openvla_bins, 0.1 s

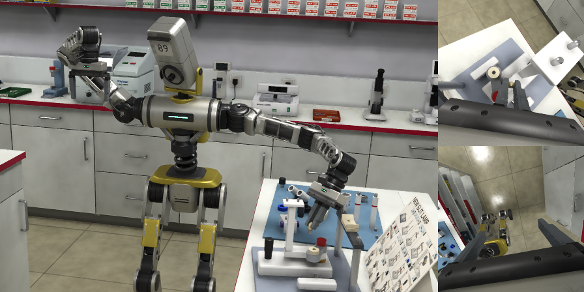R -446 -171 1831, -4 96 28, -99 -8 15, 110. L 283 237 1613, -48 88 -4, -59 -29 76, 12. Base. Camera 846, 4 -96 -28

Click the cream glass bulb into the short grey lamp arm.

128 128 128 128 128 128 255 129 134 119 128 121 124 0 128 128 128
